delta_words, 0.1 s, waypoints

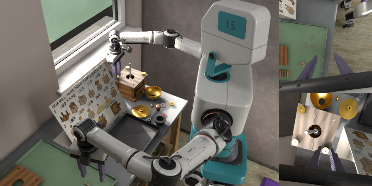R -131 1083 1422, 0 100 -1, -41 0 -91, 31. L -174 988 673, 0 100 0, 96 0 -27, 64. Base. Camera 1215, 0 65 76, 100 0 0

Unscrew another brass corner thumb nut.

R down 1 cw 38 L right 0 B500500500
